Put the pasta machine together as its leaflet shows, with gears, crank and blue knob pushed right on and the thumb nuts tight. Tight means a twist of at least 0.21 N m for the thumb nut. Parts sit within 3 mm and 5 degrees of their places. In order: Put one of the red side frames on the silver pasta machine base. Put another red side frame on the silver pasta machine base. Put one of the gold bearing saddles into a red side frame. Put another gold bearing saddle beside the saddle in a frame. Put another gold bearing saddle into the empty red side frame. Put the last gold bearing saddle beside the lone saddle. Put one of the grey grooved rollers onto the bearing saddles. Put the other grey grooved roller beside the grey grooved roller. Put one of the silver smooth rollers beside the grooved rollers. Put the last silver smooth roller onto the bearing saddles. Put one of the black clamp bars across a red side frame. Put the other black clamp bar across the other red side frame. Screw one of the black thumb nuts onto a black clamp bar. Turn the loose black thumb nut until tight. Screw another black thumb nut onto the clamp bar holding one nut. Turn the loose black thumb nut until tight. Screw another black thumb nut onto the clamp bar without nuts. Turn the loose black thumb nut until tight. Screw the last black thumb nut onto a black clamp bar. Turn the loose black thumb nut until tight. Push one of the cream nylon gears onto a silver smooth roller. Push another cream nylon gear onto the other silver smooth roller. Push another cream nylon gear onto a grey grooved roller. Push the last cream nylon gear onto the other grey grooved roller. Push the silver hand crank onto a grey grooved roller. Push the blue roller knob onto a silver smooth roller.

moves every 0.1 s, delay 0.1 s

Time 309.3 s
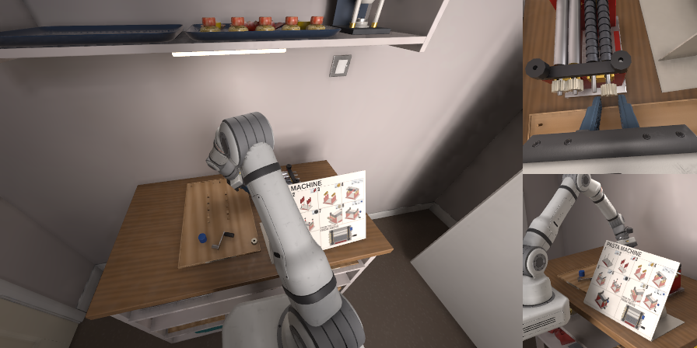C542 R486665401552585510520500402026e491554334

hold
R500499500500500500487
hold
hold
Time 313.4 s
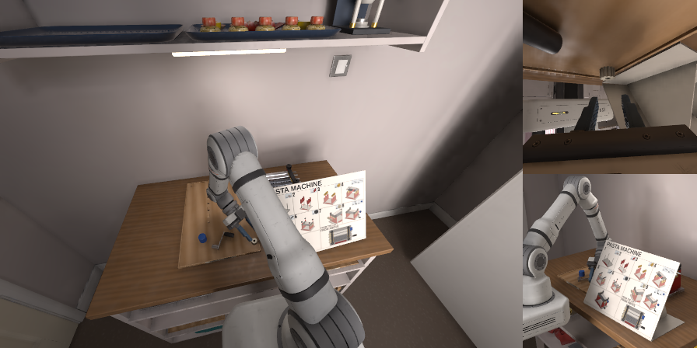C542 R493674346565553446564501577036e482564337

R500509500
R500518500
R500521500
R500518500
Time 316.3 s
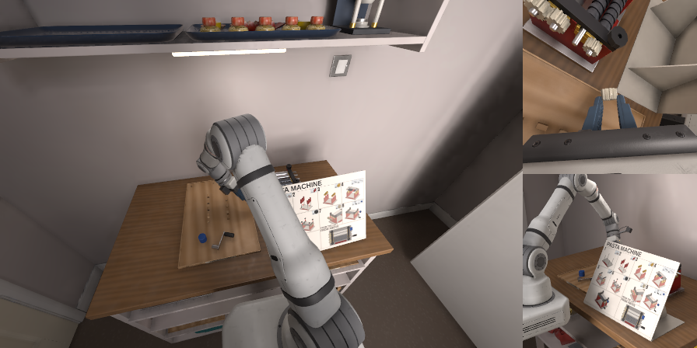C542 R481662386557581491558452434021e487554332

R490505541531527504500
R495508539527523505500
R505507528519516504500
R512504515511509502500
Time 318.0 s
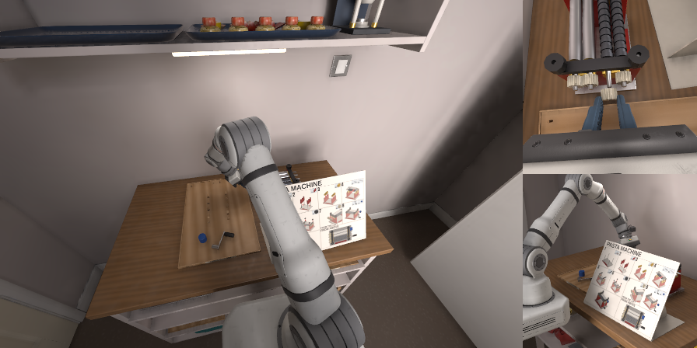C542 R484665407552585511521500402021e490557337

R506500501500501500500
R506500500
R504499500
hold
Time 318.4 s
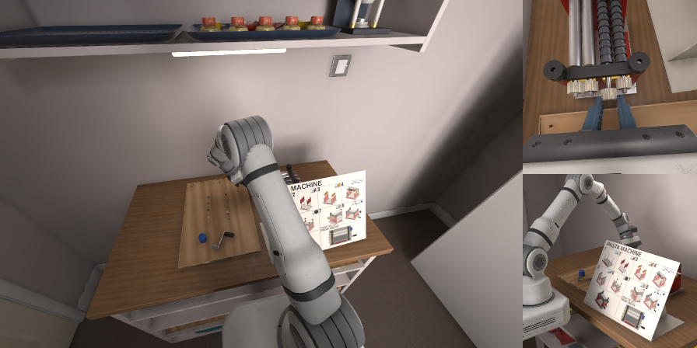C542 R486665407552585510520500402021e491557337

hold
hold
hold
R500500500500500500510
R500500500500500500505
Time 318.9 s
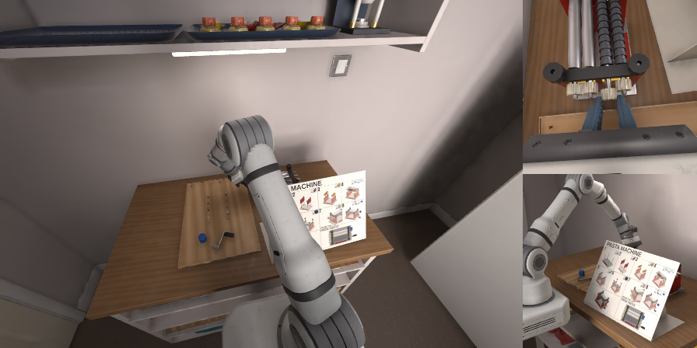C542 R486665407552585510520500402021e491557337

hold
hold
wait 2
R498500499
R493500498
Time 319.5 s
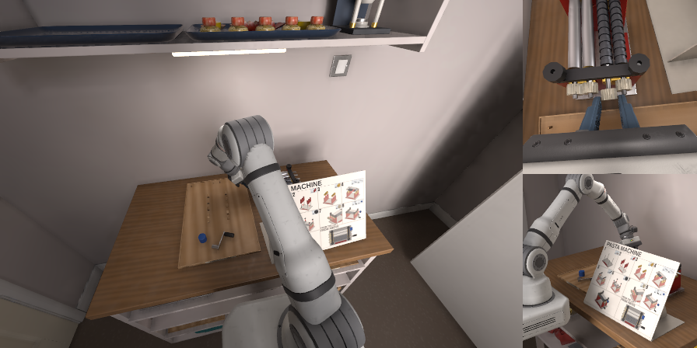C542 R486665407552585510520500402026e491557337

R492500498
R495500499
hold
hold
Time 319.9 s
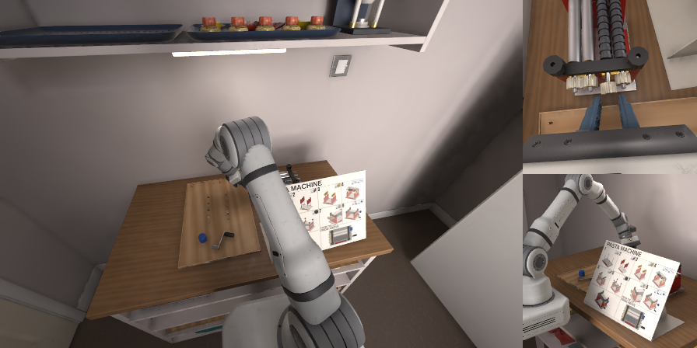C542 R484665407552585510520500402026e490558337

R500500500500500500487
hold
hold
R500499499
hold
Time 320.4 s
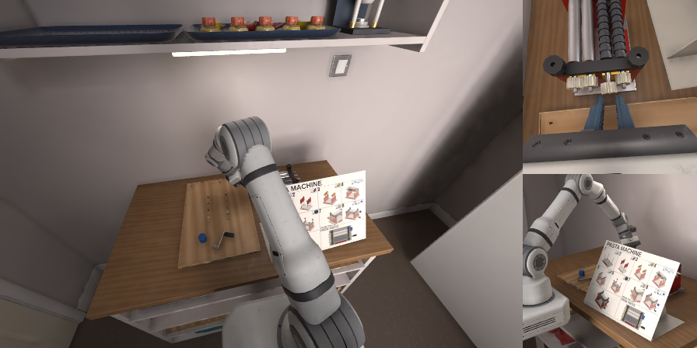C542 R484665407552585510520500402013e490558337

hold
R502500501
R505500501
R508500502
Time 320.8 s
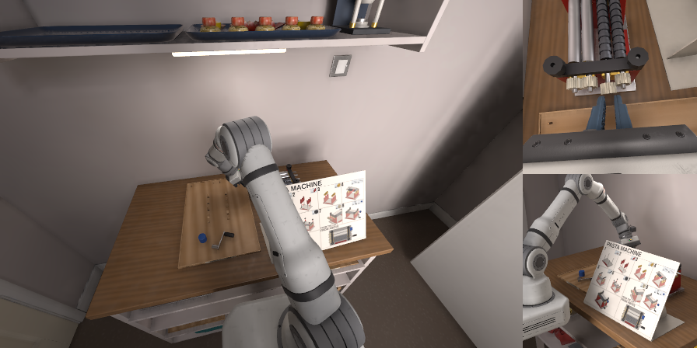C542 R484665407552585510520500402013e490557337

R508499501
R507500501
R505500501
R503500501
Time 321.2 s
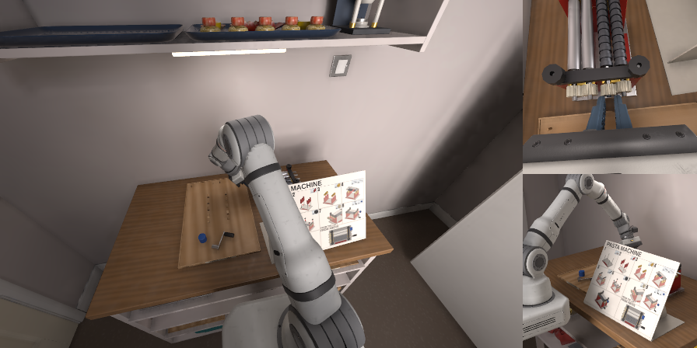C542 R487665407552585510520500402013e491557337

hold
R501499500
hold
hold
R498490499
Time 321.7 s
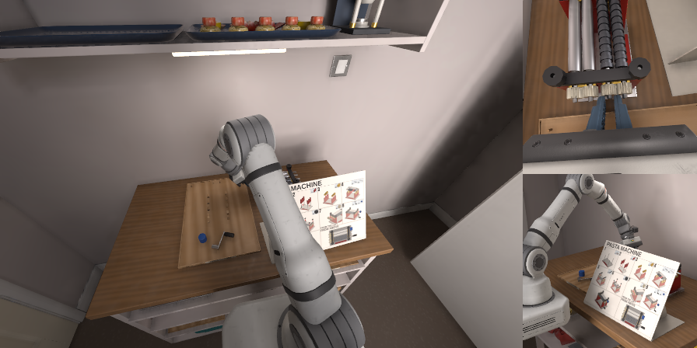C542 R488665407552585510520500402013e492557337

R494480498499498501521
R492472492494490502500
R492472485487481503500
R491480477482471505500
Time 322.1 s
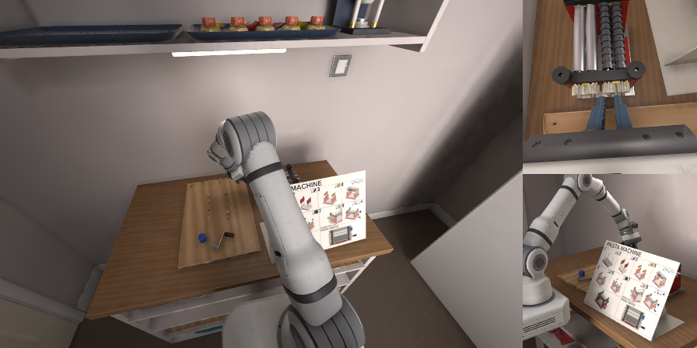C542 R486658406550586510525497403017e493553334

R488491470479465506500
R487500467479462507500
R486504468480461507500
R488507471482461507500
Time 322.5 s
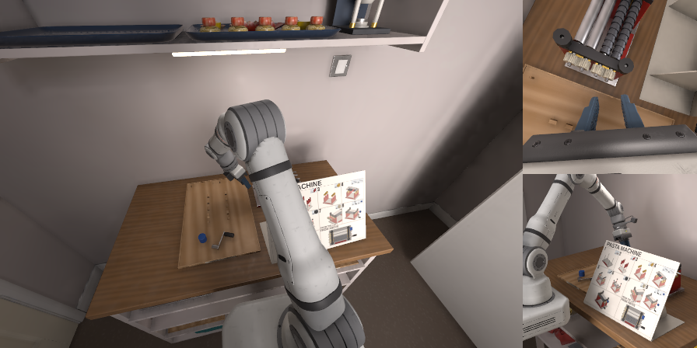C542 R481653395540592507566477428034e496544326

R488509472483460508500
R488510473484459508500
R489510474486459508500
R489512474488458509500
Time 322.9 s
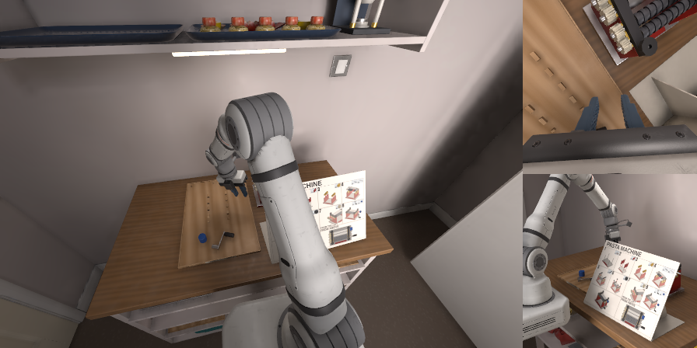C542 R477656384527596503595474481034e498540321

R489512474490458509500
R489513474491457509500
R488514473493457508500
R488515472495457508500
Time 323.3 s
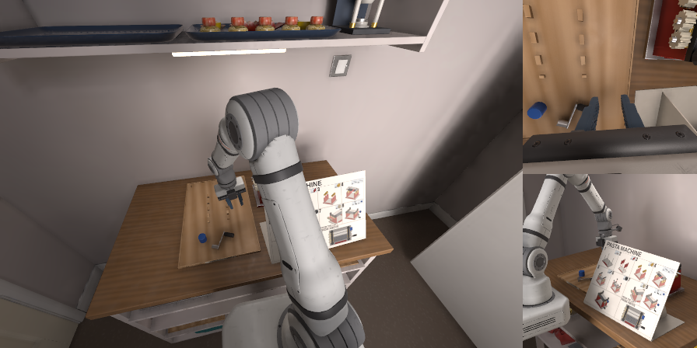C542 R472661373514599500591487540034e499537318

R488517471497456508500
R488521469498457508500
R487524470499459507500
R490524476501467505500
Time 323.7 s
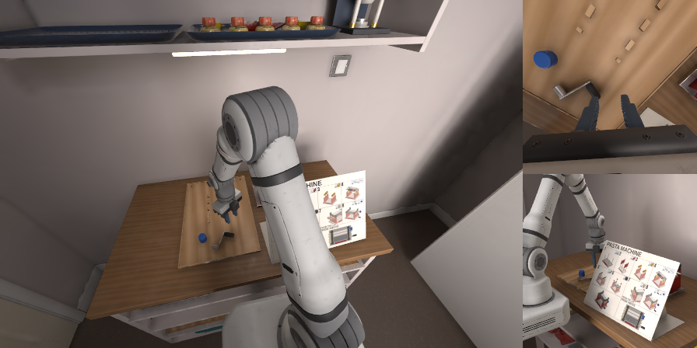C542 R466670360501600500546500589034e496536315

R494522485501477503500
R498514493501488502500
R499505498500496501500
hold
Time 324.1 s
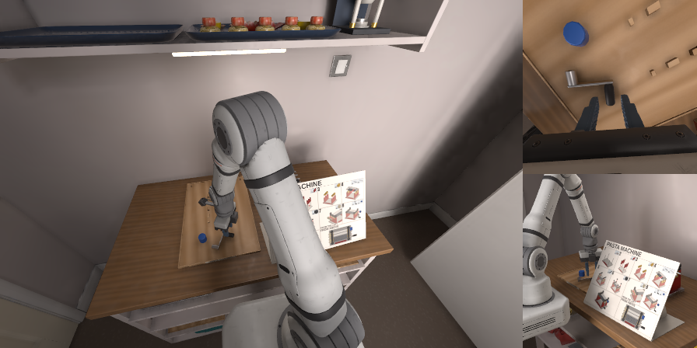C542 R464677354497600501519500598034e494538316

hold
R500509500
R500519500
R500523500
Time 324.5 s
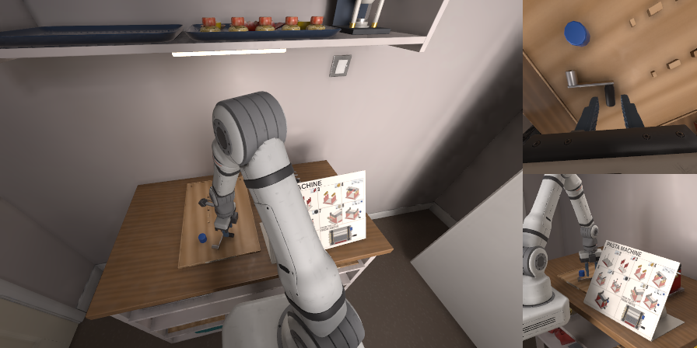C542 R464678354497600501519500598034e493538317

R499519501
R500510500
hold
hold
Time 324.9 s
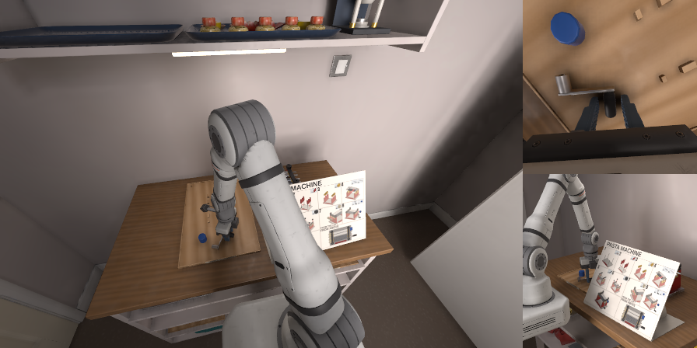C542 R464686354497600500519500598034e490543321

hold
R500500500500500500466
hold
hold
hold
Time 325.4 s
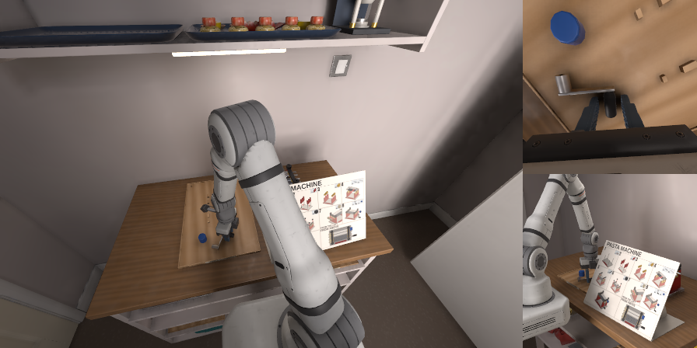C542 R464686354497600501519500598032e490543321

hold
hold
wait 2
R499490505
R498481511
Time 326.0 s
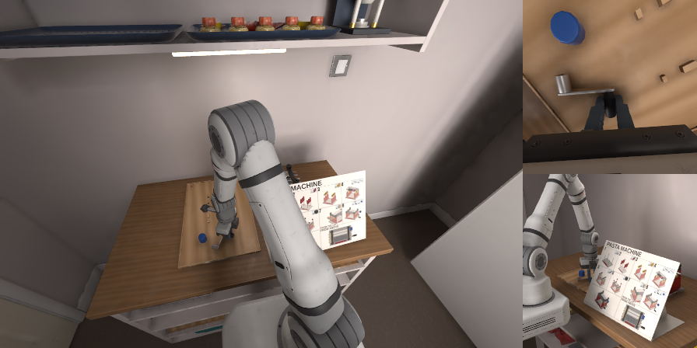C542 R464686354497600500519500598017e491543321

R497476525500499500500
R496477537500498500500
R496476547500497500500
R499476549500497500500
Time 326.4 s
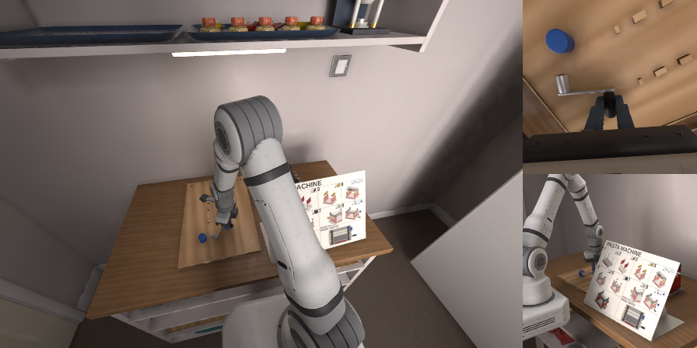C542 R463678363497600501518500598017e494541321

R503475550500497500500
R505476550500497500500
R508475549500497500500
R511474548501497500500
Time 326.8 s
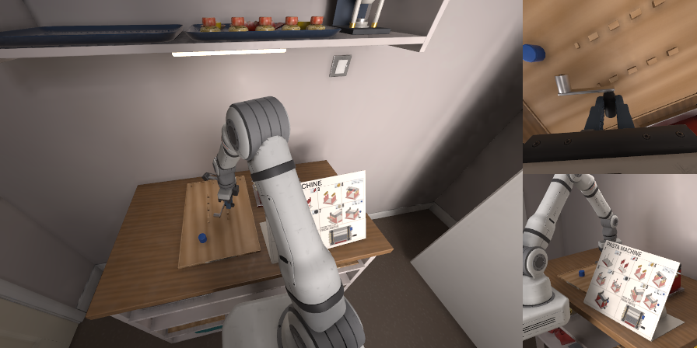C542 R464667386497600500513501599017e498544327

R515474547501497500500
R518474546500496500500
R521474544500496500500
R524475543500496500500
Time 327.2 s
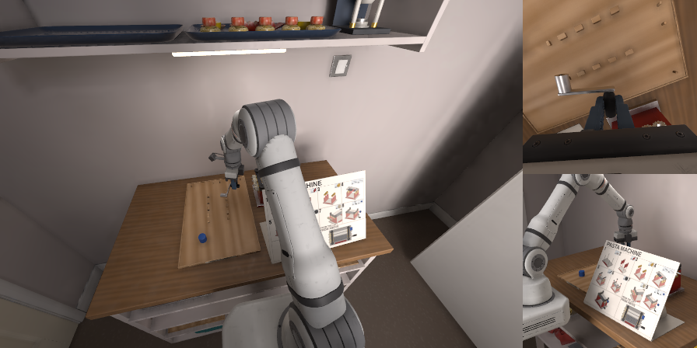C542 R470656405497600499508501600017e503548334

R528475541501496500500
R532477539501496500500
R536478536500496500500
R539480533500496500500
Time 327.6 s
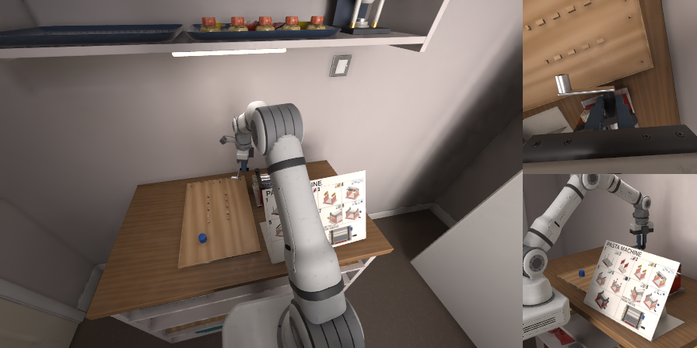C542 R480647420496600500503500600017e507551339

R542483531500496500500
R545486528501496499500
R549489524501496499500
R551492520500496499500
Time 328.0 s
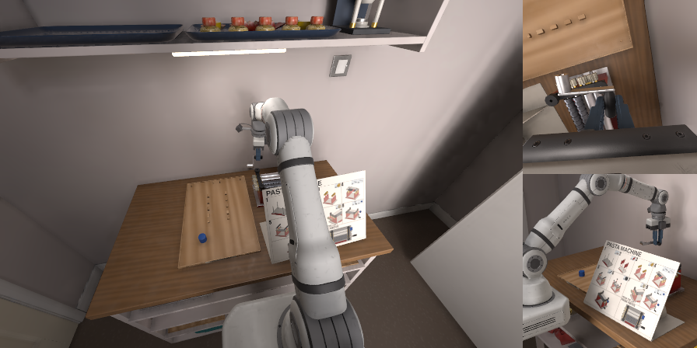C542 R497640433497600500497500600017e515556345

R553497516500496500500
R554501513500496500500
R555506508500496500500
R554509505500496500500
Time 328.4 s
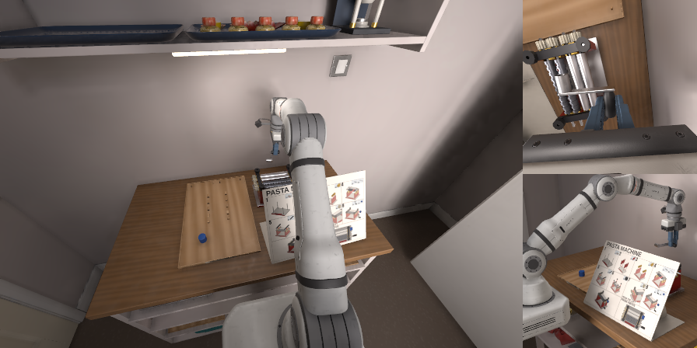C542 R518639440497600499491500600017e525560349

R553515501500497499500
R552517498500497499500
R551522495500497500500
R549525492500497500500
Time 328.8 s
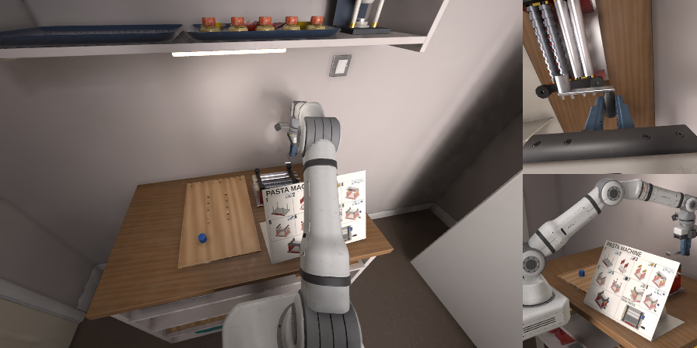C542 R542645441497600499485501599017e538564352

R545530489500497500500
R540532487500497499500
R531532485
R519529484
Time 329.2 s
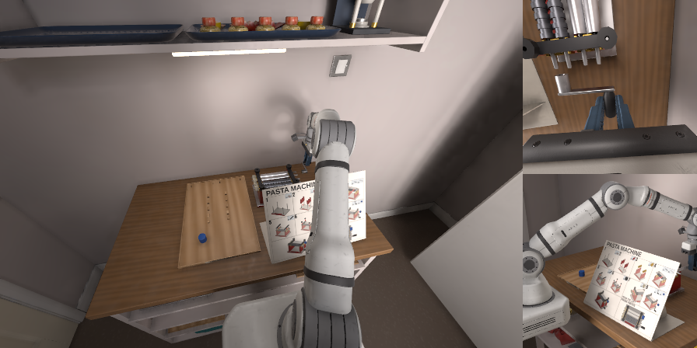C542 R558656437497600499482501598017e545565352

R502519487500499500500
R490509492
R489502497
hold
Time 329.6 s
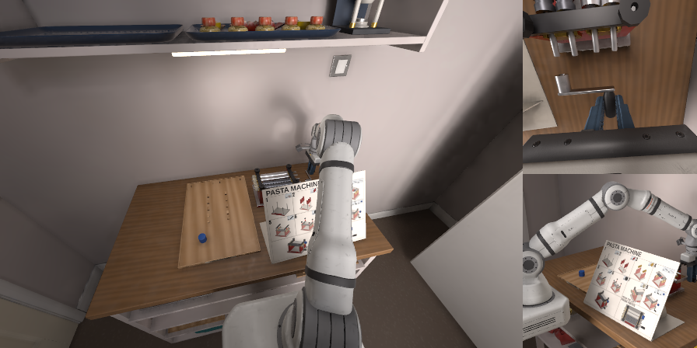C542 R561665432497600499480500598017e546565351

hold
hold
R499499499
R497498499
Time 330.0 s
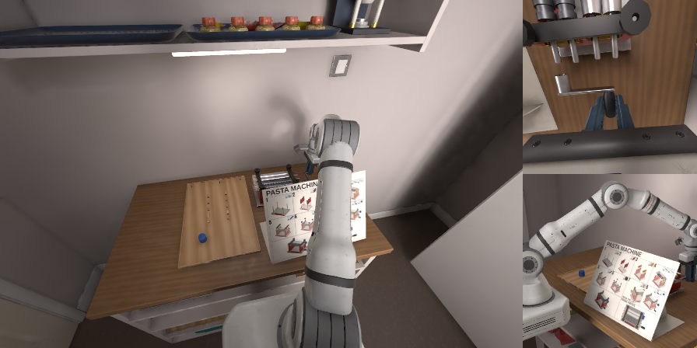C542 R560665432497600499480501598017e546564351

R495498499501500500500
R494499499
R494500499
R495499499
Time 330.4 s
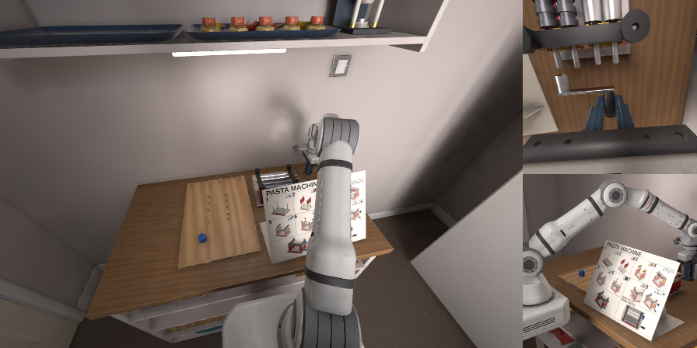C542 R558665432497600500480500598017e545563350

R495499498
R494499498
R494500498
R494500499
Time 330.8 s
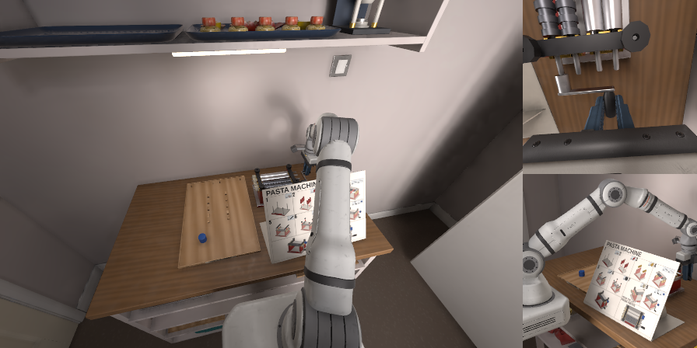C542 R555665431498600500480500598017e543562350

R494499499
R494499499
R494499498
R494499498
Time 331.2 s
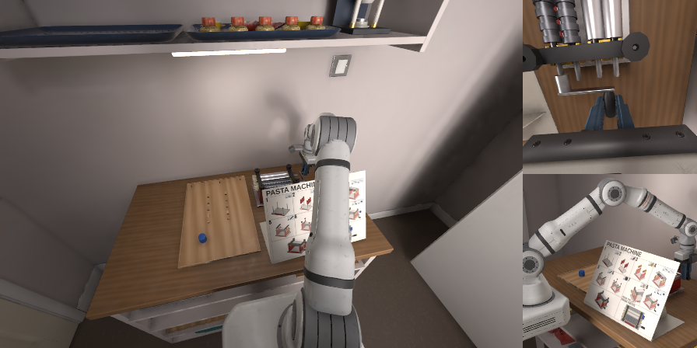C542 R553665431498600500480500598017e542562350

R494499498
R494499498
R495499499
hold
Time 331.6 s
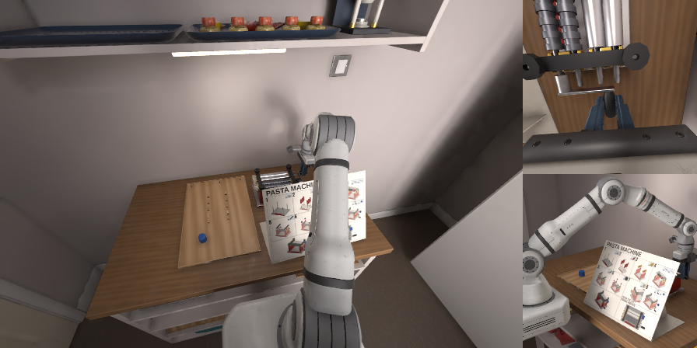C542 R551665430498600500480499598017e541561349

hold
hold
R500506498499500500508
R500513497
R501518496
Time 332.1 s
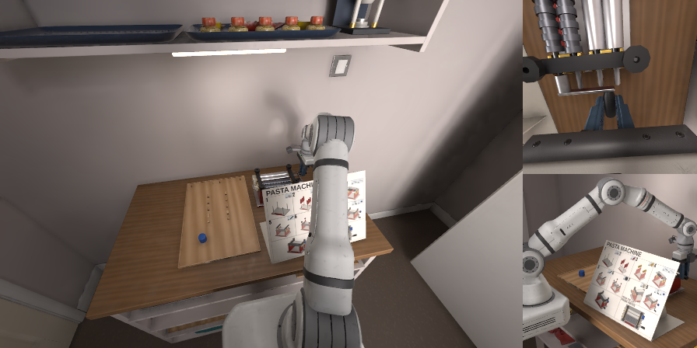C542 R551667430498600499480500598017e541562350

R501518494
R502516492501500500508
R502515490
R502513488
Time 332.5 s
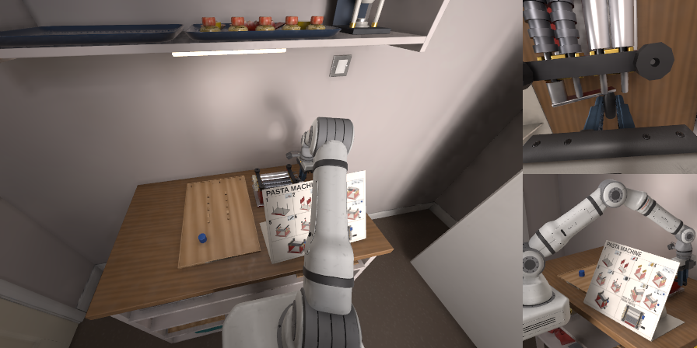C542 R551673428498600500481500598018e541563351

R503512486
R504510485
R504508484
R503507484
